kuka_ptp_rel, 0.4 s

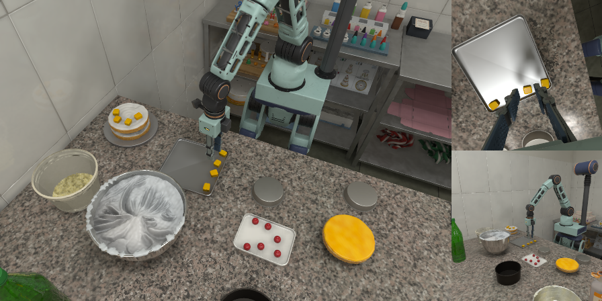R joints 14 25 -5 115 3 41 75, 436 -139 944, -1 0 -100, -99 11 1, 37. Torso joints 382. Base. Camera 1096 137 1784, -61 -22 -76, -37 93 3

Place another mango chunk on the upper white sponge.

PTP_REL {A1 -1.15, A2 0.56, A3 -0.25, A4 0.62, A5 -0.15, A6 -1.31, A7 2.15}
